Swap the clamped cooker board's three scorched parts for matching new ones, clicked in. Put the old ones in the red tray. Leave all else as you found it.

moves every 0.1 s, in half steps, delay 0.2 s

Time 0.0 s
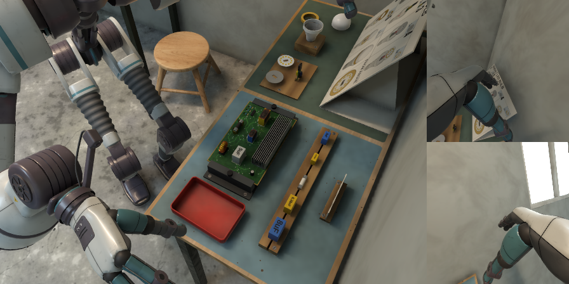C555 R478636290582556487514459410119t521486652i530630654m506630655e351701332 L565603408565564459447500415119t521513652i530370654m506370654e545537508

hold
B495500500
B482500500
B469500500
B463500500
B469500500
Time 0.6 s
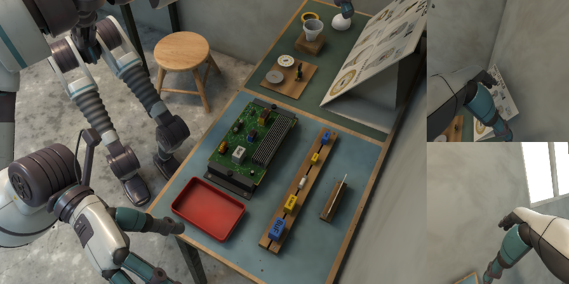C555 R475637294582556487514459410119t521486652i530630654m506630655e347701337 L562604413565565460447500415119t521513652i530370654m506370654e541537513

B484500500
hold
hold
hold
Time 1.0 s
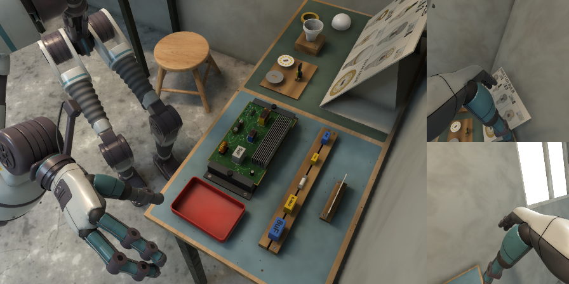C555 R468635303582556486513458410119t521486652i530630654m506630655e341701345 L555602422565564459447500416119t521513652i530370654m506370654e536537520

hold
hold
hold
hold
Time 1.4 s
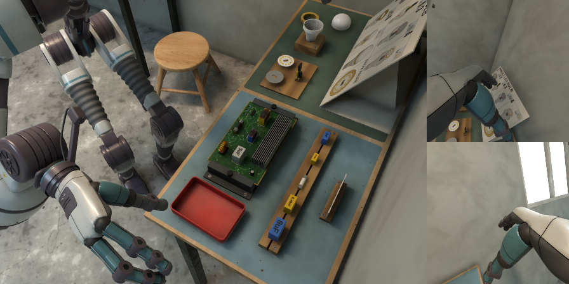C555 R469635302582556487514458410119t521486652i530630654m506630655e342701344 L556602421565564459447500415119t521513652i530370654m506370654e536537520

hold
hold
hold
Ri499500500m500494500
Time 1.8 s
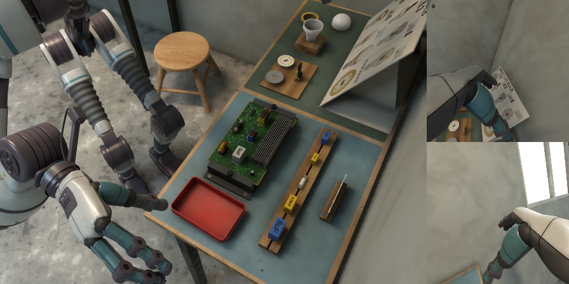C555 R469636302582556487514459410119t521486652i530630654m506630655e342701344 L556603420565564459447500415119t521513652i530370654m506370654e536537520

Ri496500500m500465495
Ri493500499m501435470
Ri493500499m502436449
Rm503461446
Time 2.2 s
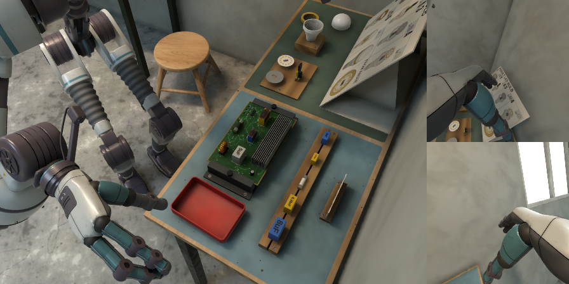C555 R469636302582556487514459410105t521486652i526629653m505594648e342701344 L556603420565564459447500415119t521513652i530370654m506370654e536537520

Rm502486466
hold
Rm500499496
hold
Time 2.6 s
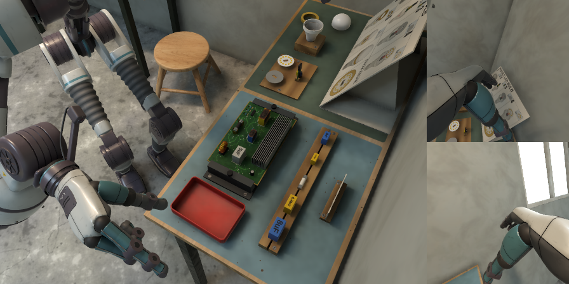C555 R469636302582556487514459410085t521486652i522629653m508555594e342701344 L556603420565564459447500415119t521513652i530370654m506370654e536537520

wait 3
R507504507t500503501i500490502
R517506514500498502500t500506501i500487502
R528510523497498506500t500509501i500485501
R535512529497496508500t500510500i500488500
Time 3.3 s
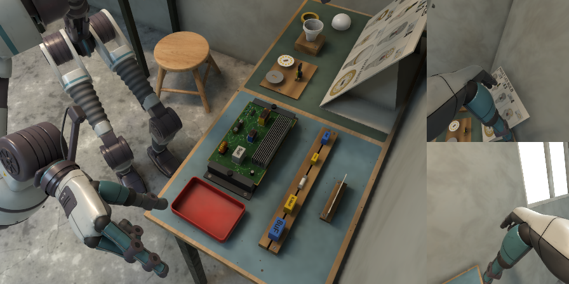C555 R470636303582556487514459410082t521487652i522624654m508555593e343702344 L556603420565564459447500415119t521513652i530370654m506370654e536537520

R543516538497496510500t500510500i500489500
R546518544497494512500t500511500i500490497
R550520551495492514500t499511500i500489491e541494488
R549520553495492516500t500511500i502490486e542490484
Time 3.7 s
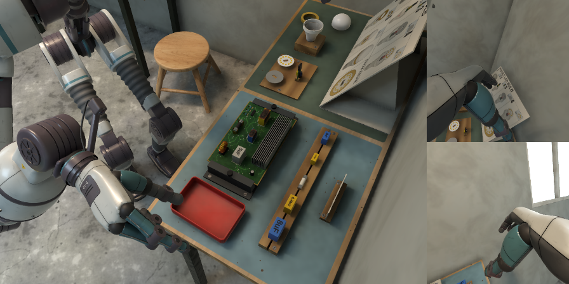C555 R478640310578561488519458411061t522500653i522608654m508555593e352703343 L556603420565564459447500415119t521513652i530370654m506370654e536537520

R545520556494492518500t500510495i502491484
R543520560494490520500t502511487i503491489
R541520562494488520500t502510484i502490495
R539522562494488520500t502509485i502490499
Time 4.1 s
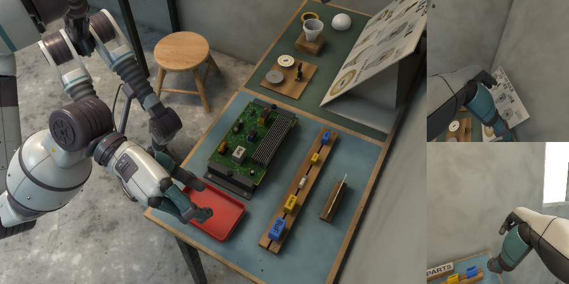C555 R488644322571569489529457415040t522514651i524593638m508555593e362701340 L556603420565564459447500415119t521513652i530370654m506370654e536537520

R534522563494490520500t501509491i501490500e550484484
R532520565494490522500t500510496
R528520567494488522500t500509499i500495500
R528520571494488522500t500507499i500495500
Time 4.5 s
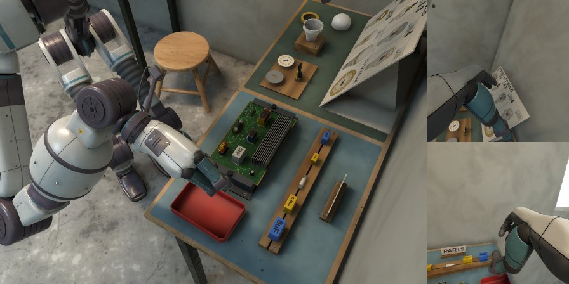C555 R496650336561579491542458420022t524526634i526581635m508555593e373698337 L556603420565564459447500415119t521513652i530370654m506370654e536537520

R524520570494490522500t500506500
R520518572494490520500t500507500e556484497
R518518572494490520500t501500499i501497499m500500499
R516520572494490520500t501508496i502490495m500500497
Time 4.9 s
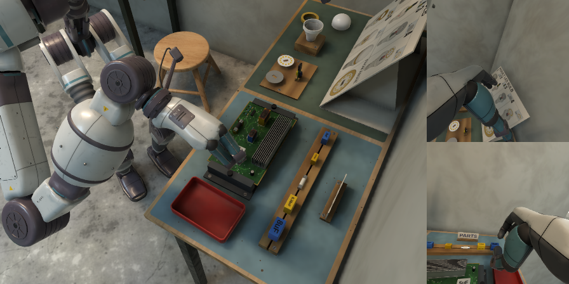C555 R501655351548587491554462425010t524535634i526576636m508555593e386696337 L556603420565564459447500415119t521513652i530370654m506370654e536537520

R511520573494490518500t500499500i500501500m500499500
R509518573494490518500t499502501i499503501m500500501
R507518573496492518500t500499501i499503502e559492511
R505520573497492516500t500502501i500502501e553474497
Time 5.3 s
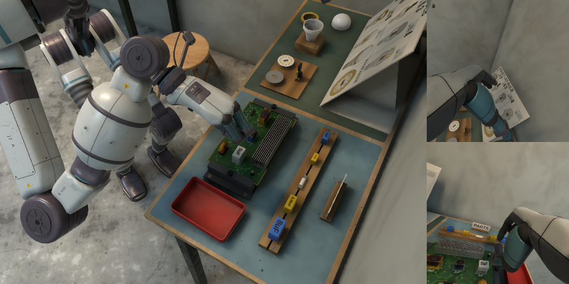C555 R503659367537592489564466432003t525540632i527572634m508554592e398694339 L556603420565564459447500415119t521513652i530370654m506370654e536537520

R501518572497492514500e544452478
R500516568497494512500e544452480
R498514564499496510500e545438472
R499514556499496508500e541404452
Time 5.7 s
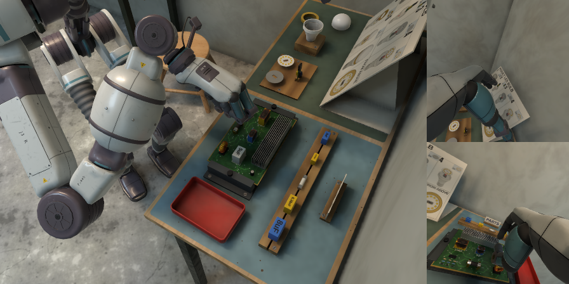C555 R503664383528595487571471436004t524540633i527575635m508554593e409686337 L556603420565564459447500415119t521513652i530370654m506370654e536537520

R496512544499496506500e533396449
R495510536501498506500e529412465
R497506528502498504500e526436480
R498504522502498504500e519454488
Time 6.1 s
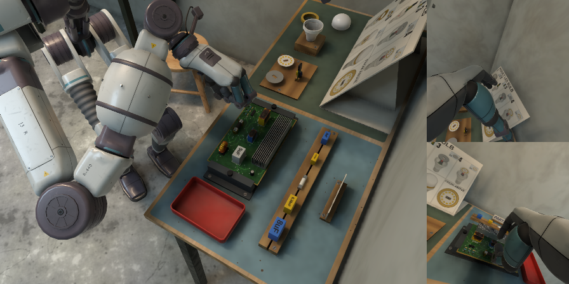C555 R502667395523596486574473439004t524541634i527576635m508555593e417666328 L556603420565564459447500415119t521513652i530370654m506370654e536537520

Re511476495
hold
R500500500
hold
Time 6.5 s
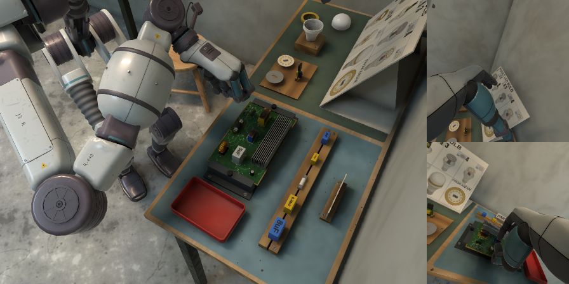C555 R502668399521597487575475439004t524541634i527576635m508555593e420660326 L556603421565564459447500415119t521513652i530370654m506370654e536537520

hold
R503514490498500498500e485482485
R504532478e470470473
R505546466498500496500e456486474
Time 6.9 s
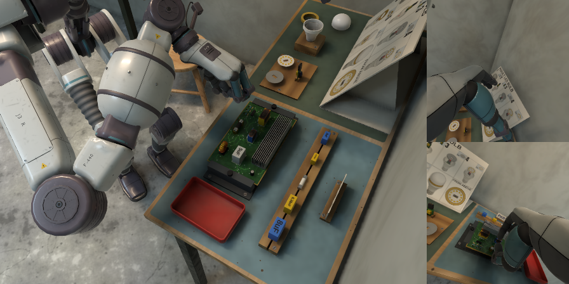C555 R502669398522597486575475439004t524541634i527576635m508555593e419658325 L556603421565564459447500415119t521513652i530370654m506370654e536537520

R507556463498500496500e450510479
R505554466498500496500e453518488
R504546474498500496500e462518495
R503536486e476516500
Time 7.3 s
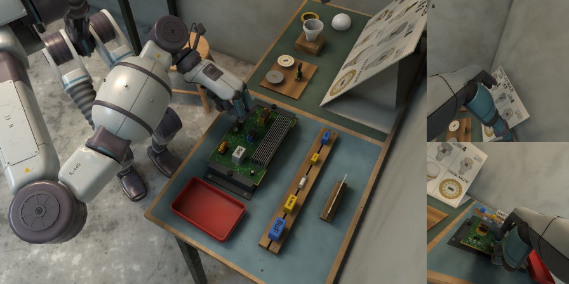C555 R504680391524596485574472439004t524541634i527576635m508555593e409658320 L556603420565564459447500415119t521513652i530370654m506370654e536537520

R500526496t500502500i500498500e488512501
R500514500t500505500i500495500e494506501
R500508500
Rt499504500i500495500
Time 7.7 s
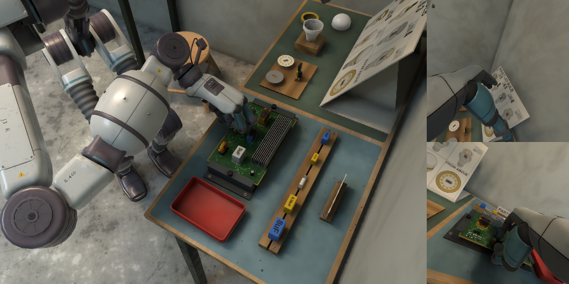C555 R504686389525596484574471440001t524543634i527574635m508555593e406661320 L556603420565564459447500415119t521513652i530370654m506370654e536537520

Rt500504500i500500499
Rt500499500i500499500
Rt501504497i501494497m500500498
Rt501509494i502489494m500499496
Rt502514492i503485492
Rm500500496
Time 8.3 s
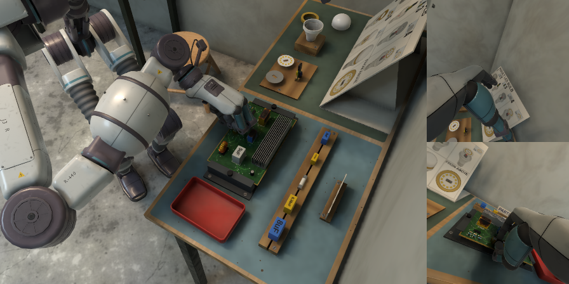C555 R504686389525596484574471440000t524547632i527571635m508554591e405661320 L556603420565564459447500415119t521513652i530370654m506370654e536537520

R498494502t502512494m500500496
R498488502m500500496
R500484500m500500496
R500478500i503486492m500500496
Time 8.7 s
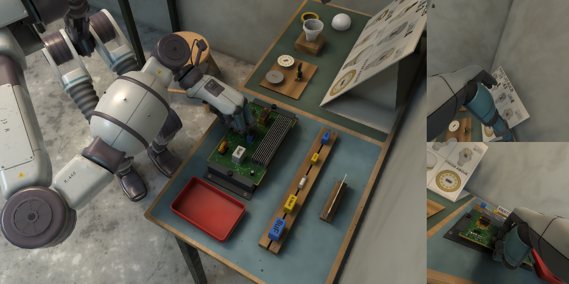C555 R504686389525596484574471440000t524548632i527570635m508554586e405661320 L557603420565564459447500415119t521513652i530370654m506370654e536537520

R498474502
R498474500m500500496
R499466494e509476493
R497458486e501470488
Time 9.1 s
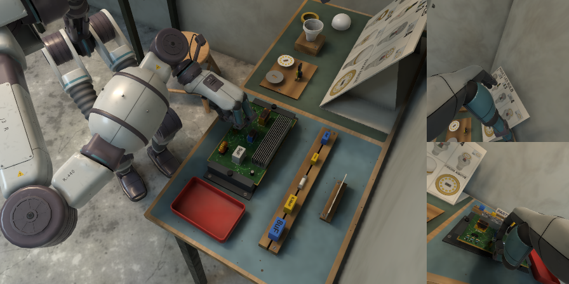C555 R504681389525596484574471440000t524548632i529570636m508554582e406659320 L556603421565564459447500415119t521513652i530370654m506370654e536537520

R487468467500502500500m500501498e474476482
R479484448e442484475
R471496427e414486470
R464500412500502500500e396484468
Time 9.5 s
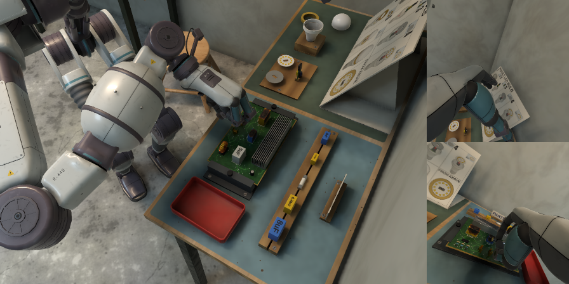C555 R502674382525596484574471439000t524548632i529570636m508555579e401654316 L557603421565564459447500415119t521513652i530370654m506370654e536537520

R462500406e388484474
R462500406500502500500e387482480
R462502408500504500500e389480484
R462504408e392480492
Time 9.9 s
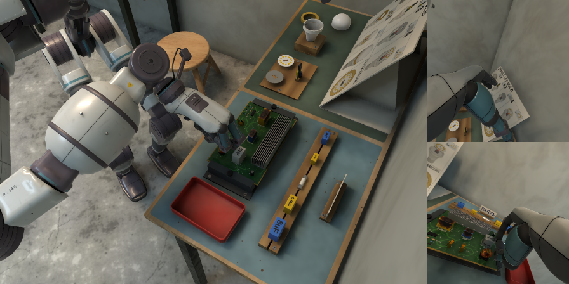C555 R494674362525596484573471438000t524548632i529570636m508555579e377650310 L556603420565564459446500416119t521513652i530370654m506370654e536537520

R464514412e398488499
R467528421500502500500e407496504
R475538440e429504508
R484542456500502498500e449510509
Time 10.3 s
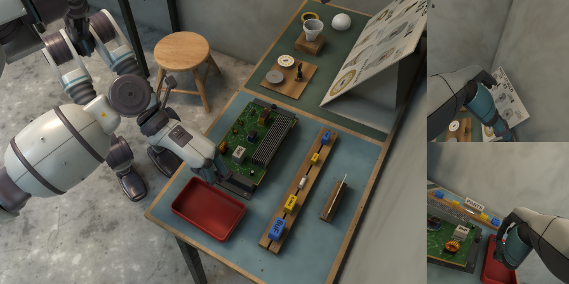C555 R486677343524596483572471437000t524548632i529570636m508555579e355647309 L556603420565564459446500416119t521513652i530370654m506370654e536537520

R489540471e465512509
R492530481
R495516491t503512494m500501500
hold
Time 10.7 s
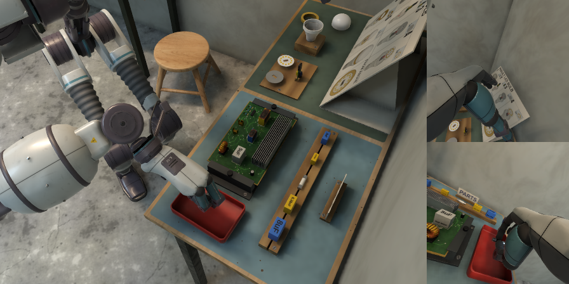C555 R483685336524595483571471436000t524548632i529570636m508555579e347649311 L556603420565564459447500415119t521513652i530370654m506370654e536537520

hold
hold
hold
R502510498
R502520496
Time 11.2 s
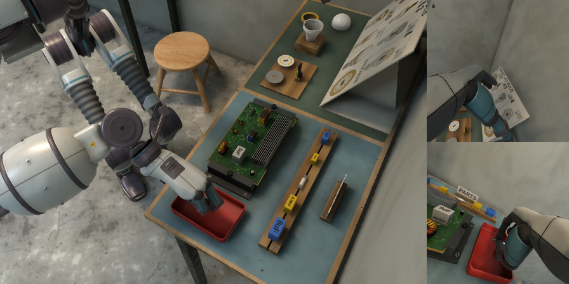C555 R483686336525595483571470436000t525548632i529570636m508556579e346650311 L556603420565564459447500415119t521513652i530370654m506370654e536537520

R502528496
R502528496
R502522498
R502514498t503509496i501489493
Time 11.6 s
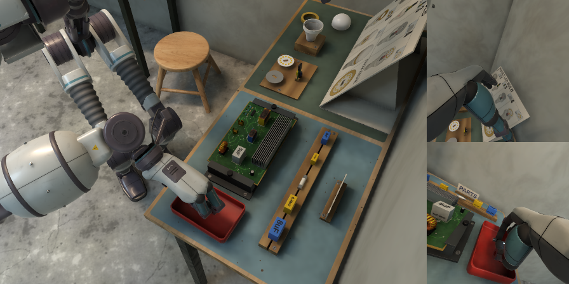C555 R484691335524596483571471436000t525548632i529570636m508556579e346653312 L556603420565564459447500415119t521513652i530370654m506370654e536537520

R500510498t501503499i500496498
Rt500499500i499500500
R500502500i499501500
Rt500499500i500501500
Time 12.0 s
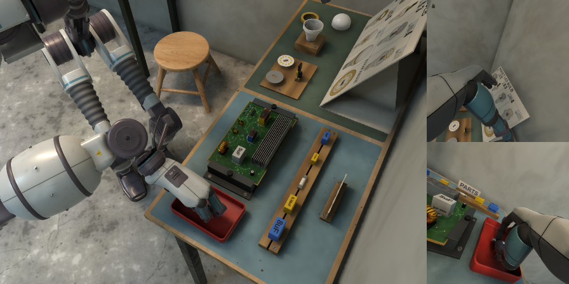C555 R484693334525595483571470436000t525547633i530570636m508556579e346654312 L556603420565564459447500415119t521513652i530370654m506370654e536537520

Ri500501500
Rt500497500i500503500
Rt500494500i500505500
Ri500504500
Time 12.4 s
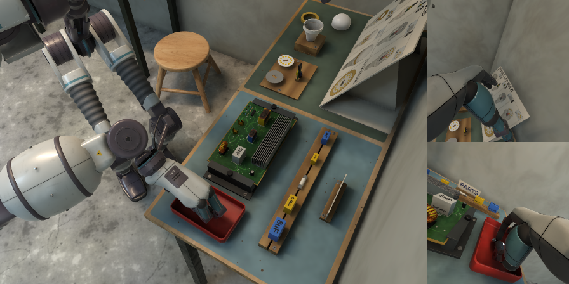C555 R484693335524595483571470436000t525546633i529571636m508556579e346654312 L556603420565564459447500415119t521513652i530370654m506370654e536537520

Rt500494500
hold
R500494500t500497500
R500478500e505482494
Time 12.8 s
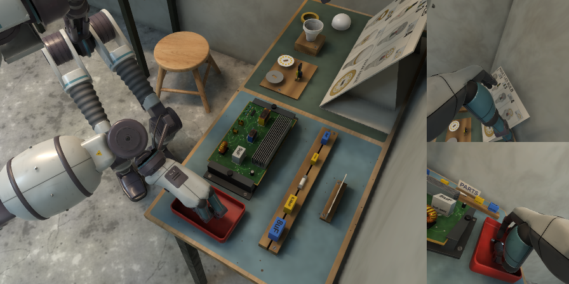C555 R484693335524596483571471436004t525541632i529576636m508556579e346654312 L556603421565564459447500415119t521513652i530370654m506370654e536537520

R506454501500500500500t500501501m500499503e513472489
R516432503502500502500i498500500m500500507e530466485
R529428511503500506500m500500507e552464481
R551436517505498509500t499501500m500500507e578468483
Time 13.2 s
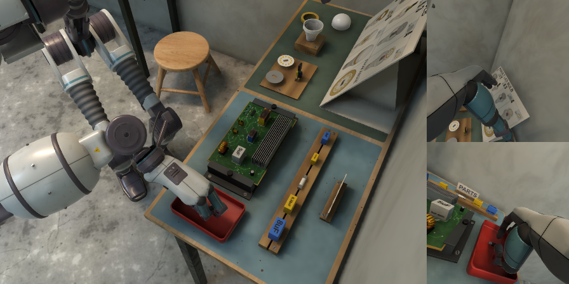C555 R485686335524596483571471436005t525540633i529576636m508555580e349649310 L556603420565564459447500415119t521513652i530370654m506370654e536537520

R570454523505498509500i499500499m500500506e600478487
R584478528505498511500m500499506e615488494
R591496532507498511500m500499505e620496503
R597498533507498511500e620494509
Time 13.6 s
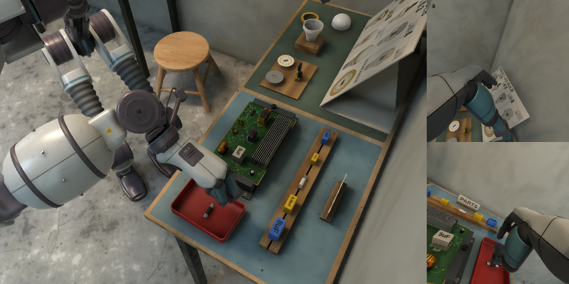C555 R496675339519597487573478436004t524541633i527575635m508555589e369644308 L556603420565564459447500415119t521513652i530370654m506370654e536537520

R597498533507498511500e617492515
R595500533507498511500e613490520
R593502533505498509500e606492524
R588506530505498507500e594494527
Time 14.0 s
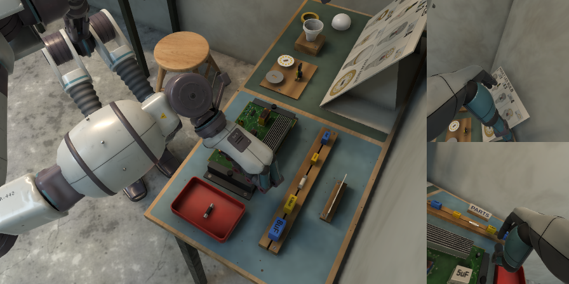C555 R517674347510599493576488436004t524541633i527576635m508554593e395642311 L556603420565564459447500415119t521513652i530370654m506370654e536537519

R574518525503500506500
R551532517504500504500
R529542509
R514540503502500500500
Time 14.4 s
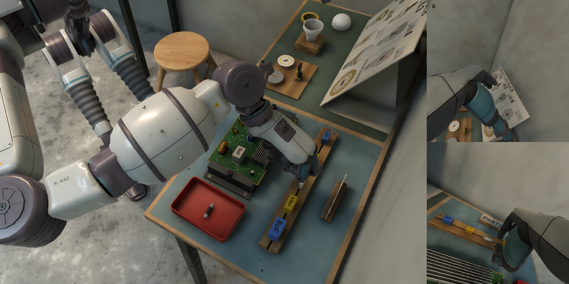C555 R535677353503600497577496436004t524541633i527576635m508554593e413642317 L557603421565564459447500415119t521513652i530370654m506370654e536537520

R506528503
R502512500
hold
hold
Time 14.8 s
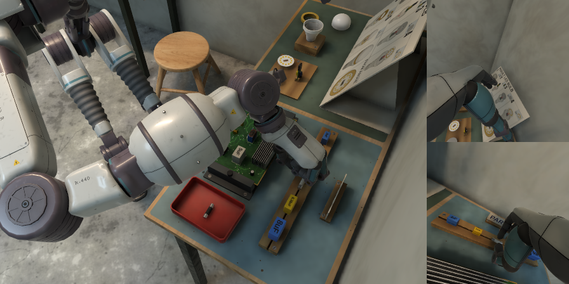C555 R538684354502600499577498436004t524541633i527576635m508554593e414646318 L556603420565564459447500415119t521513652i530370654m506370654e536537520

hold
hold
R505508490500498500500
R512516483
R512522479e500502500
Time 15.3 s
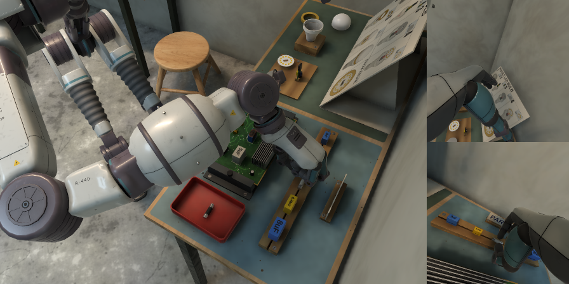C555 R538685354502600499577497437004t524541633i527576635m508554593e414646318 L556603420565564459447500415119t521513652i530370654m506370654e536537520

R510524483e500502500
R505522490
R502518498t500501500i500499500
R500510500t500504500i500496500
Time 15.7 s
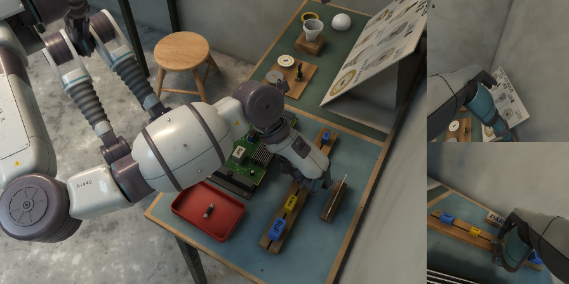C555 R540689350502600499578498437004t524541633i527576635m508554593e414647318 L556603420565564459447500415119t521513652i530370654m506370654e536537520

R500504500
Rt500504500i500496500
Rt500503500i500496500
Rt500498500i500496500
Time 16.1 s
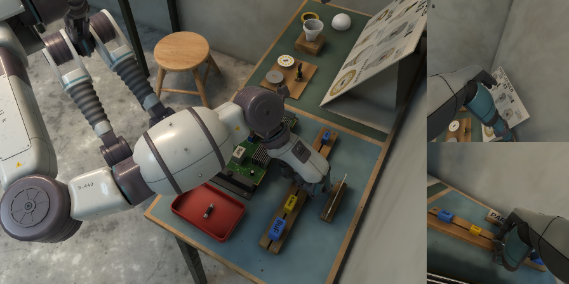C555 R540691350502600499578497437000t524544633i527572635m508554593e413648319 L556603420565564459447500415119t521513652i530370654m506370654e536537520

R500502500t500498500i500501500
Rt500501499i500499499m500500499
Rt501503499i501498499m500500496
hold
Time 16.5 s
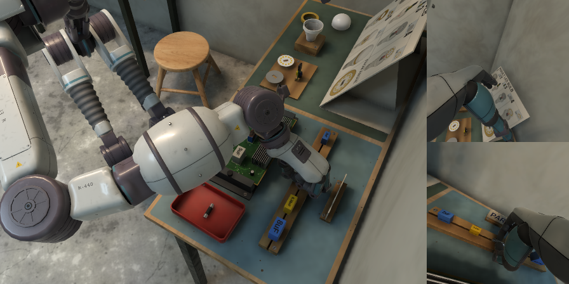C555 R540691350502600499578497437000t524543633i527570635m508554593e413648319 L556603420565564459447500415119t521513652i530370654m506370654e536537520

Rt500503499m500500496
Rt500503499m500500496
Rm500500496
Ri500497499
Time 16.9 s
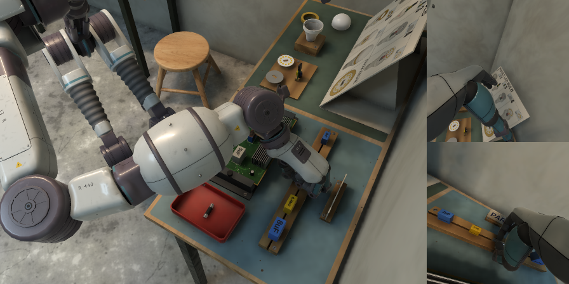C555 R540691350502600499578497437000t524545633i528570635m508554588e413648319 L556603420565564459447500415119t521513652i530370654m506370654e536537520

Rm500500498
hold
hold
R498490500t501504499i501496498m500500498
R498476502
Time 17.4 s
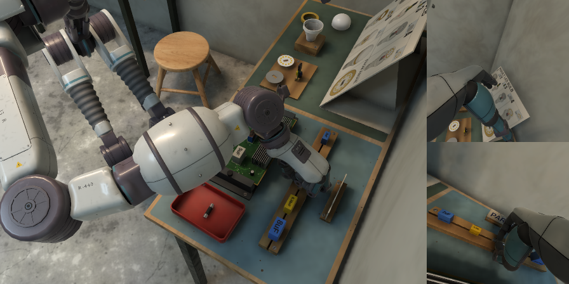C555 R540691350502600499578497437000t524545633i528570635m509554585e413648319 L556603421565564459447500415119t521513652i530370654m506370654e536537520

R495458508498500500500t501505498i501495497m500500497
R489446515496500498500m500501497e501472494
R475438528496500496500m500501497e493472489
R464440543495500493500e489478489
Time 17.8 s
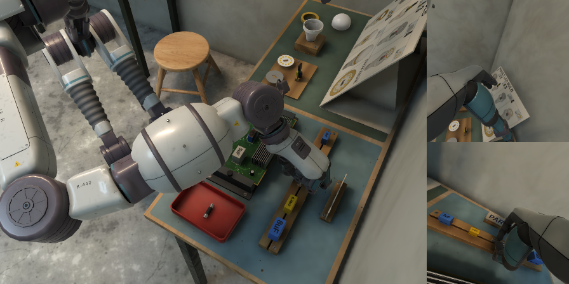C555 R539685351503600498578497437000t524546633i528570635m509555582e414645318 L556603420565564459447500415119t521513652i530370654m506370654e536537520

R449462558495500491500m500500498e483492490
R440482567495500491500e481504492
R433496572493500491500e482514496
R431500576493500491500e488516499
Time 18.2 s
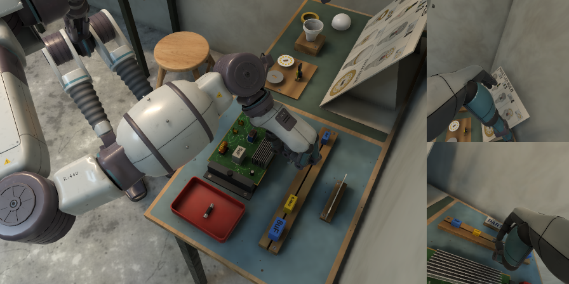C555 R530674361509599494577489437000t524546633i528570635m509555579e410643316 L556603421565564459447500415119t521513652i530370654m506370654e536537520

R431500576493500491500e494514501
R433502574495500491500e502516504
R438502567495500493500e507514507
R447510557496500496500e511516509
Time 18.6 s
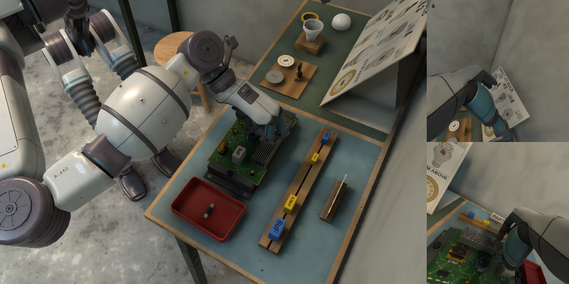C555 R516674377517598488576479438000t524546633i528570635m509555579e408646316 L556603420565564459447500415119t521513652i530370654m506370654e536537520

R460524543
R473536528
R487534513500500502500
R495526506
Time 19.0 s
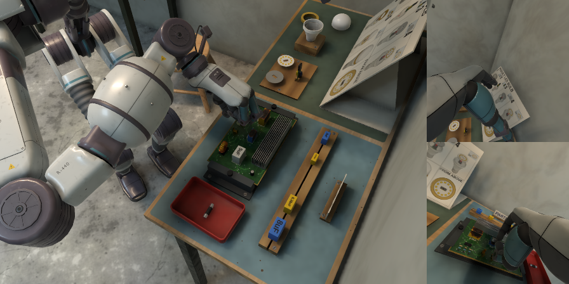C555 R505677388521597487575475439000t524546633i528570635m509555579e409651318 L556603421565564459447500415119t521513652i530370654m506370654e536537520

R498514502
hold
R500500500
hold
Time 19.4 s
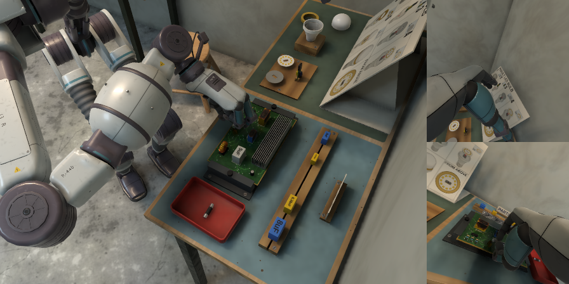C555 R504682389520597486575476439000t524546633i528570635m509555579e408653318 L556603420565564459447500415119t521513652i530370654m506370654e536537520

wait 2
R500504500494498503500
R502508498491498505500e514486501
R502510498494498503500e508490501
R500510500e502498500
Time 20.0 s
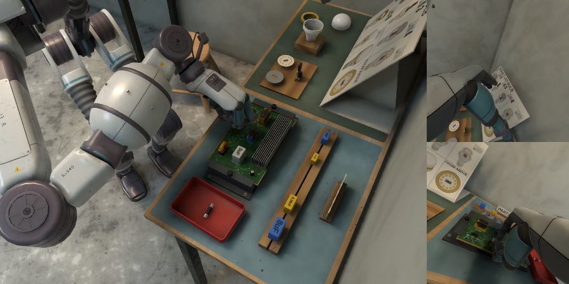C555 R504682389519597484576475440000t524546633i528570635m509555579e410652318 L556603420565564459447500415119t521513652i530370654m506370654e536537520

R500506502
R502502502
R502500502
R502500502
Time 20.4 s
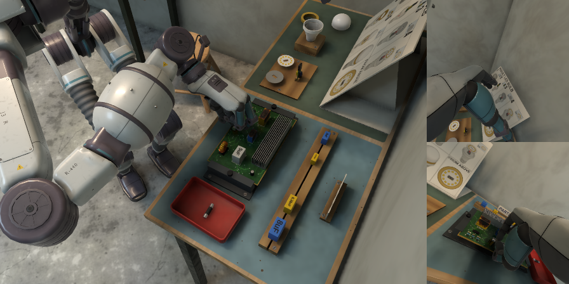C555 R504684389518597482577475441000t524546632i528570635m509555579e411652318 L556603420565564459447500415119t521513652i530370654m506370654e536537520

R502504502
R500506500
hold
hold
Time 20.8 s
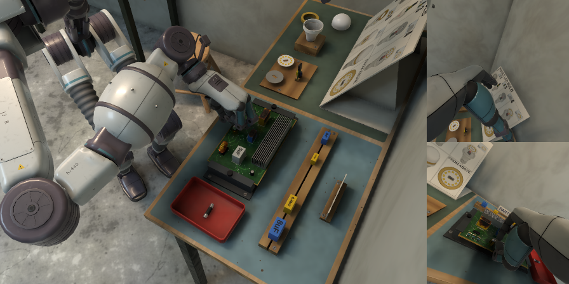C555 R504684389518597482577475441000t524546632i528570635m509555579e411652319 L556603420565564459447500415119t521513652i530370654m506370654e536537520

hold
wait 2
R500506502t501507498i501491495m500500501
R500510502t502511496i502487493
R500514500
